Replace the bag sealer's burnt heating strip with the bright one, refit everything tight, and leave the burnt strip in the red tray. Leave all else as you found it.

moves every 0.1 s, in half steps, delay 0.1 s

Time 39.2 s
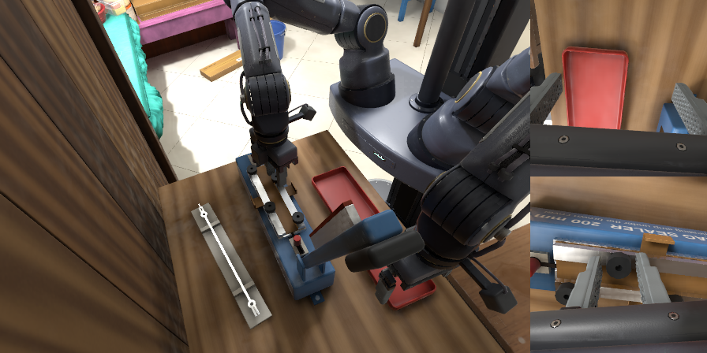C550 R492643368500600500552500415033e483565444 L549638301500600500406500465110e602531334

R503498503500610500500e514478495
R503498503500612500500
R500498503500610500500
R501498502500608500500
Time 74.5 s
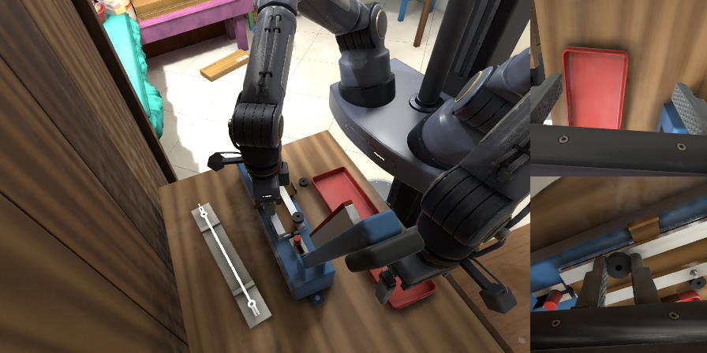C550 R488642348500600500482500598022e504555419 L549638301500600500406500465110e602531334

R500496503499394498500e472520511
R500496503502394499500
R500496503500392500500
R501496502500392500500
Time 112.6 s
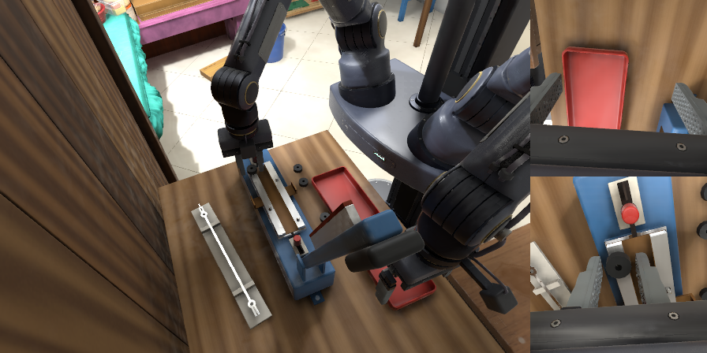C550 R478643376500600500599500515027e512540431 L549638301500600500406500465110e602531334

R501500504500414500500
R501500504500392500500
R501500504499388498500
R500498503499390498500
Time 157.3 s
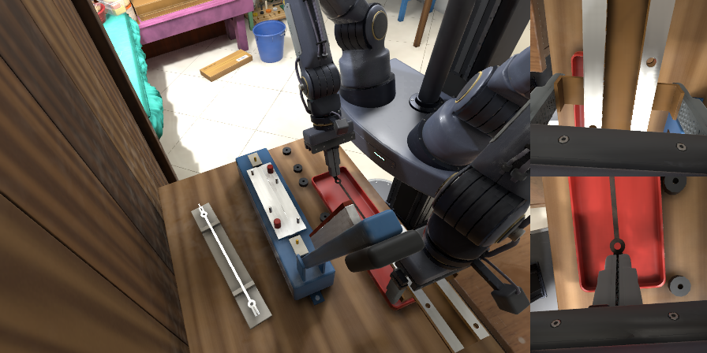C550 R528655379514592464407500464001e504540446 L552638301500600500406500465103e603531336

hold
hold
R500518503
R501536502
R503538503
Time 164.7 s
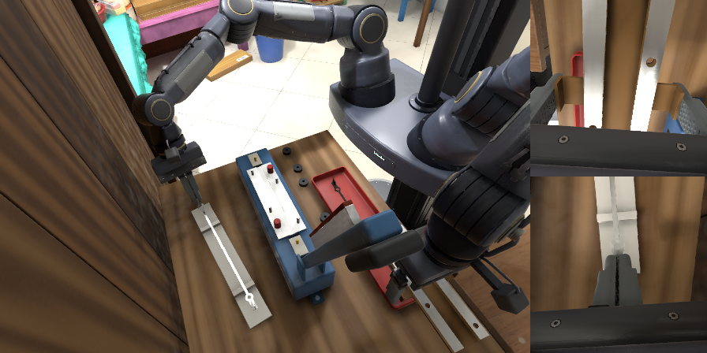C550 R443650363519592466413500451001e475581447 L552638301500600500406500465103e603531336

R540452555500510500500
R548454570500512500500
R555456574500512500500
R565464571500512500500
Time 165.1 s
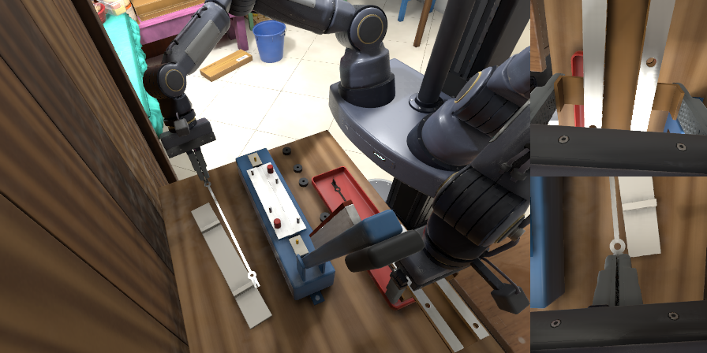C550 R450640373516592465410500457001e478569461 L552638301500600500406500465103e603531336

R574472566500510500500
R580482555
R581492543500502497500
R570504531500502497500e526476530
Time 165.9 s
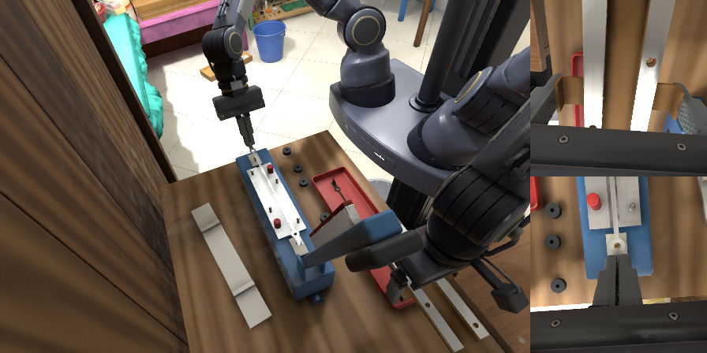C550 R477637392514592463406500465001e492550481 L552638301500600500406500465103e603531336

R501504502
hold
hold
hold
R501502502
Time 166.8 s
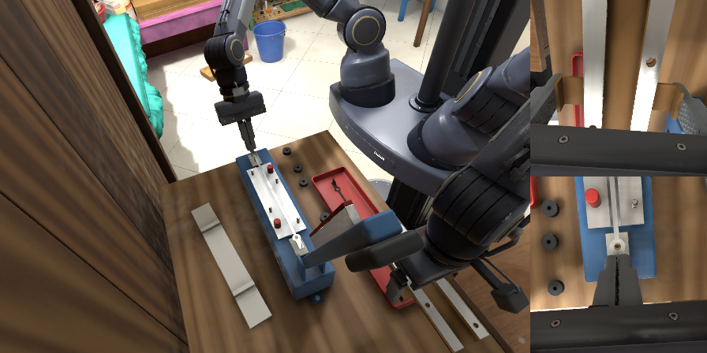C550 R477640392514592464407500465001e490552480 L552638301500600500406500465103e603531336

R501510502
R501508502
R501508502
R501510502
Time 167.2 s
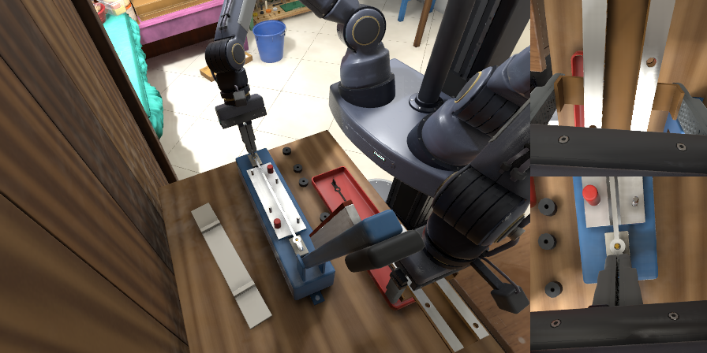C550 R477642392514592464407500465001e490553480 L552638301500600500406500465103e603531336

R501510502
R501508502
R501508502
hold
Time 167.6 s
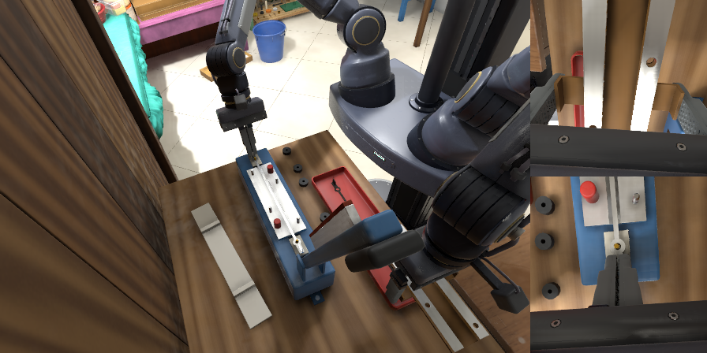C550 R477645392514592464406500465001e489554480 L552638301500600500406500465103e603531336

hold
R501500502498500501519
hold
hold
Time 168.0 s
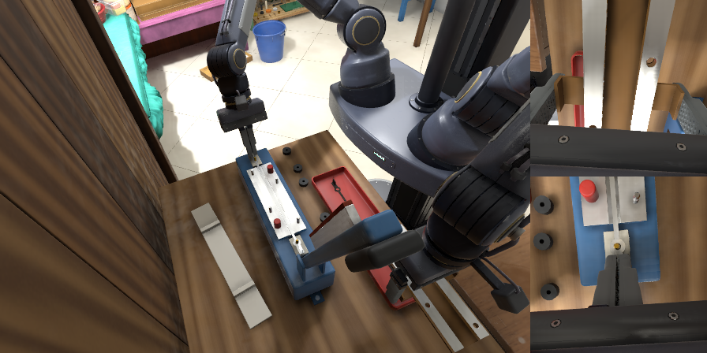C550 R477645392514592463407499465002e488554480 L552638301500600500406500465103e603531336

hold
R501494502
R501480502
R503464497
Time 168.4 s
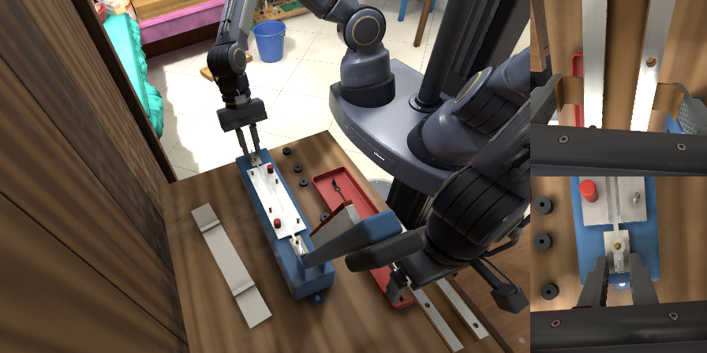C550 R477645392514592463407500465020e489554480 L552638301500600500406500465103e603531336

R507464483503500500500
R512472463504500502534
R518486436508500503500
R525496417512500505500
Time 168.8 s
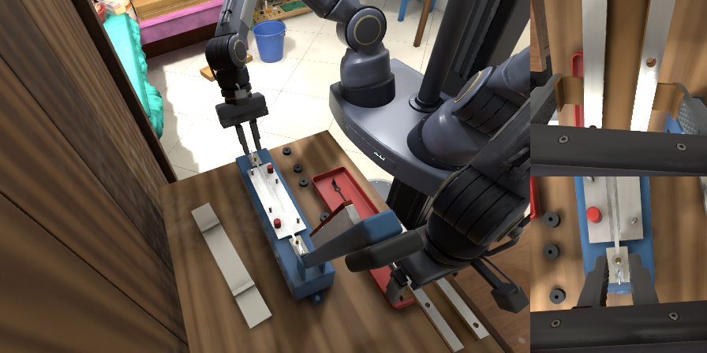C550 R479638386513593465406499465020e490551477 L552638301500600500406500465103e603531336

R530500407517500507500
R530500404521500508500
R527500407525500510500
R527500407526500512500e518528367
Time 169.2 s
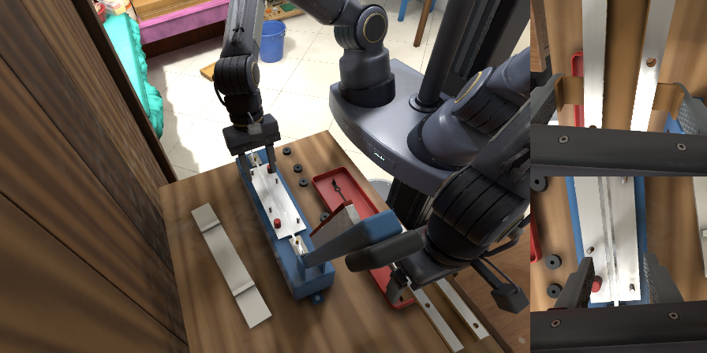C550 R484638365508597479407500464054e489552454 L552638301500600500406500465103e603531336

R528498411525500510500
R525498419521500508500
R520498432515498508500
R518500444510498505500
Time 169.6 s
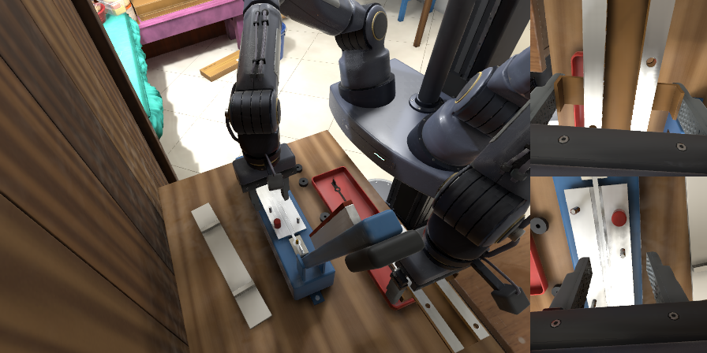C550 R490638346502600497407500464054e495558427 L552638301500600500406500465103e603531336

R512504463505500503500
R507506478
hold
hold
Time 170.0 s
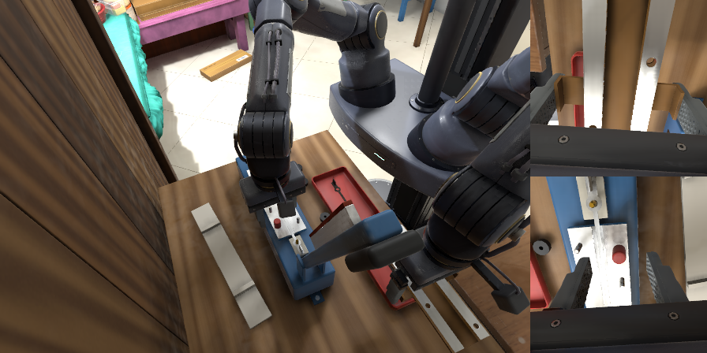C550 R492639338500600501407500464054e500564415 L552638301500600500406500465103e603531336

R500498503
hold
R501500502500500500474
R500512503
R500522503497500500500
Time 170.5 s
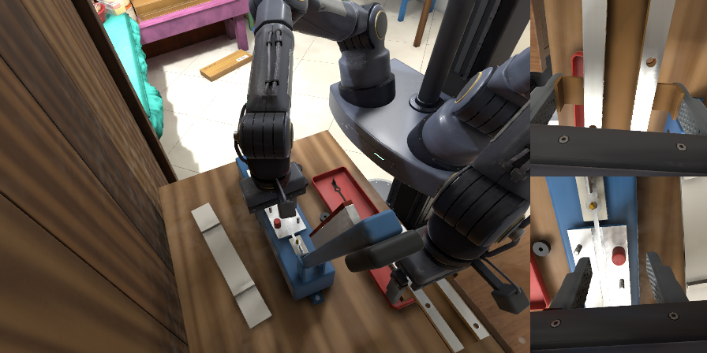C550 R492640338500600500407500464054e500564414 L552638301500600500406500465103e603531336

R500524503
R501518504
hold
R500502503
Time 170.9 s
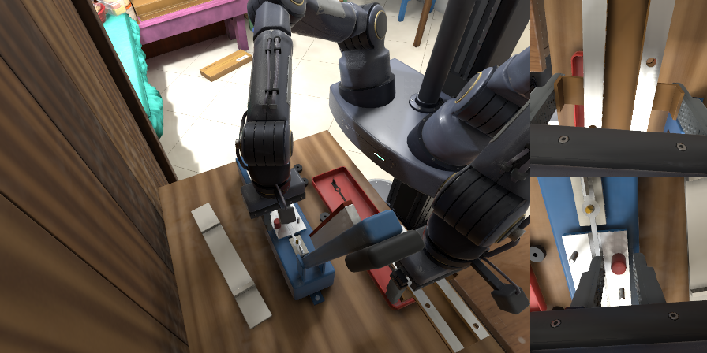C550 R492645338500600500407500464028e499566414 L552638301500600500406500465103e603531336

R500500503500500500472
hold
hold
hold
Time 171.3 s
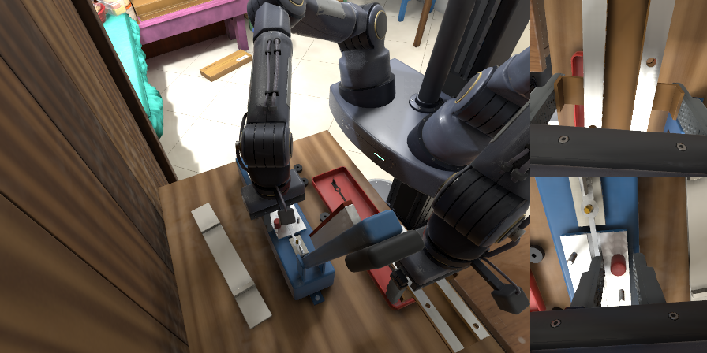C550 R492645338500600500407500464028e499566414 L552638301500600500406500465103e603531336

hold
R501498502
hold
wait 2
R501480502
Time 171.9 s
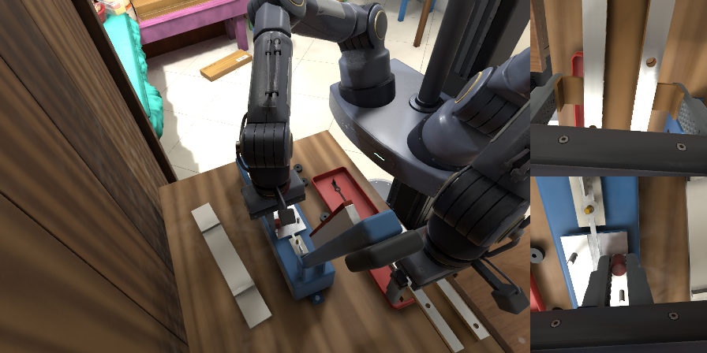C550 R492645338500600500407500464014e499566414 L552638301500600500406500465103e603531336

R506464498
R520464483
R535478467
R542490460
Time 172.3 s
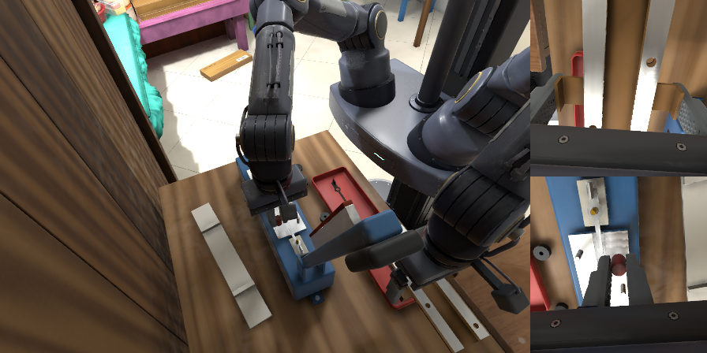C550 R493640337500600500407500464014e501564413 L552638301500600500406500465103e603531336

R541500462
R526508475
R512514489
R504510499
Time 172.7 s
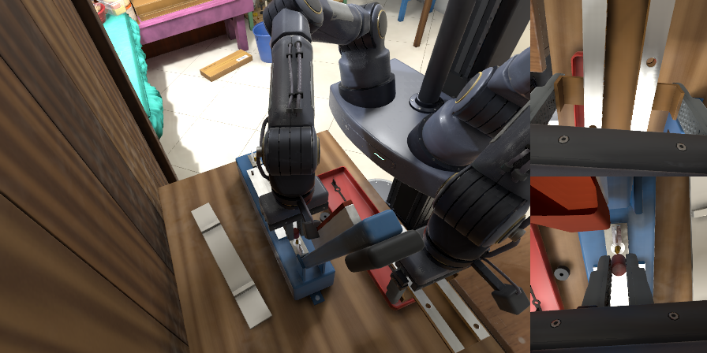C550 R501639329500600500407500464014e507567406 L552638301500600500406500465103e603531336

hold
hold
hold
R500500503
R500504503
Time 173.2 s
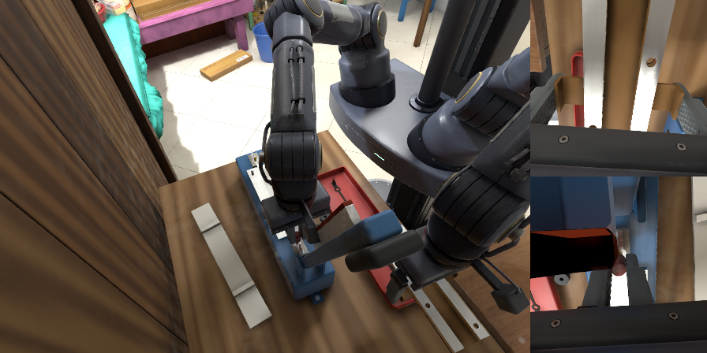C550 R502641328500600500407500464014e507568405 L552638301500600500406500465103e603531336

R501508502
R501510502
R500510503
R500512503
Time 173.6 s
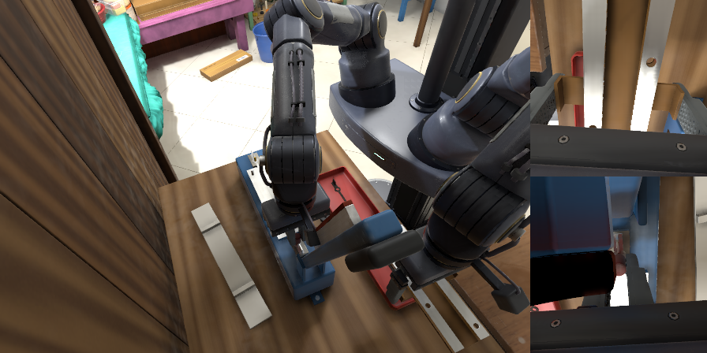C550 R502643328500600500407500464014e507569405 L552638301500600500406500465103e603531336

R501512502
R501508502
R501508502
R501512502
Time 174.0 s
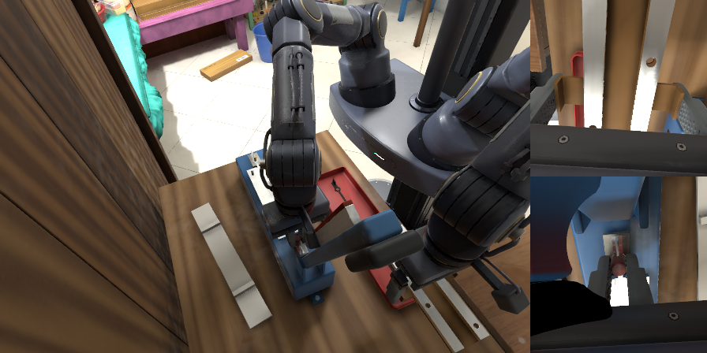C550 R502645328500600500407500464014e507570405 L552638301500600500406500465103e603531336

R501514502e493514498
R501518502
R501522502
R501524502
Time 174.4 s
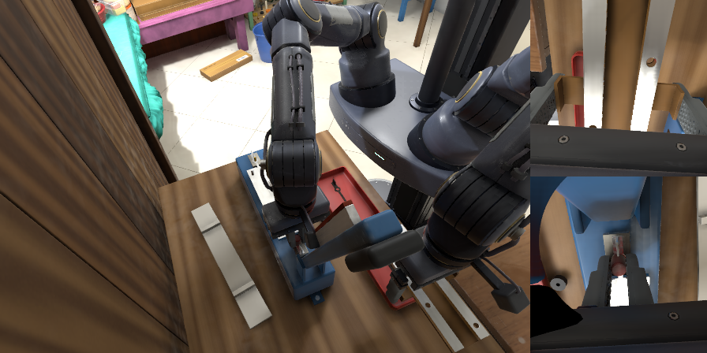C550 R502645328500600500407500464014e506571405 L552638301500600500406500465103e603531336

hold
hold
R501514502
R501504502
R501498502
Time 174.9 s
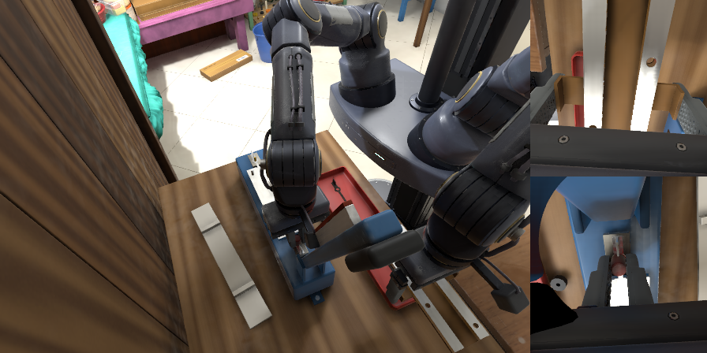C550 R502645328500600500407500464014e506571405 L552638301500600500406500465103e603531335

R501496502
R501494502
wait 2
R501498504
hold
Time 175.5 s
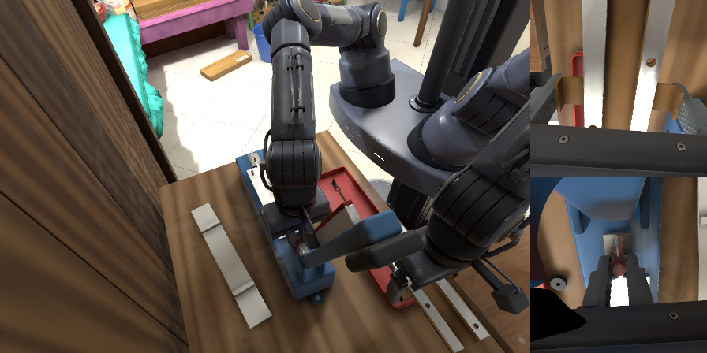C550 R502645328500600500407500464014e506570405 L552638301500600500406500465103e603531336

hold
hold
R500498503500500500514
hold
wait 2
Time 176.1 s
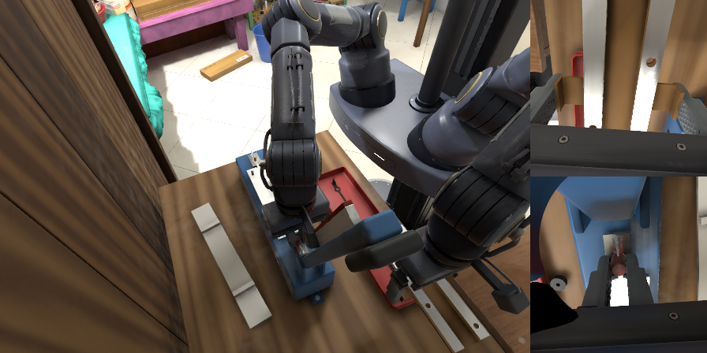C550 R502645328500600500407500464014e506570405 L552638301500600500406500465103e603531336

R503498503
hold
R503492503
R500472503
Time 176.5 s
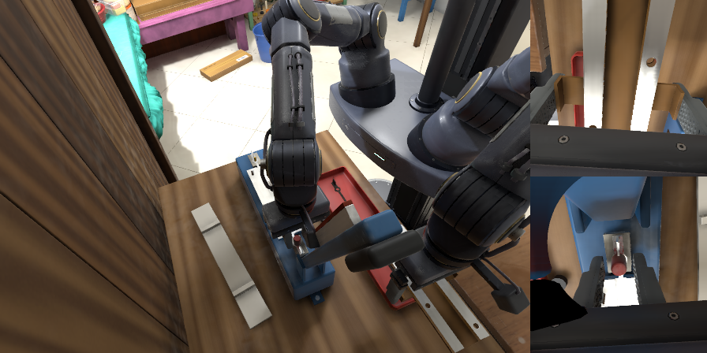C550 R502645328500600500407500464028e506570405 L552638301500600500406500465103e603531336

R496462514
R491468538
R483484566
R476492591
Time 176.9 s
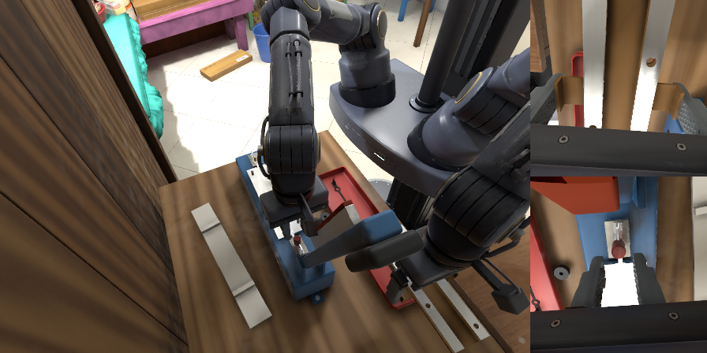C550 R501640330500600500407499464028e505566409 L552638301500600500406500465103e603531336

R475498602
R475498605
R473498606e473466588
R474498603e478472584
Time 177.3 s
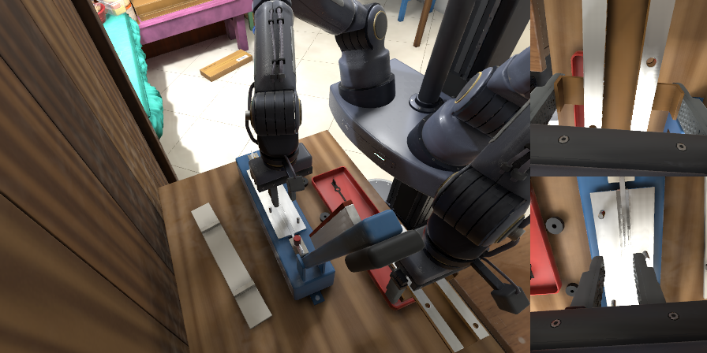C550 R495639352500600499407499464028e498555427 L552638301500600500406500465103e603531336

R476498593
R480498577
R486500560502502499500
R492504542
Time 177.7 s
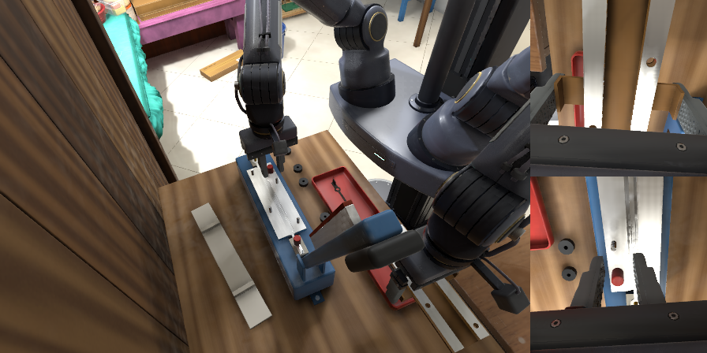C550 R490638370500600499407499464028e495549444 L552638301500600500406500465103e603531336

R494506524
R498504510
hold
hold
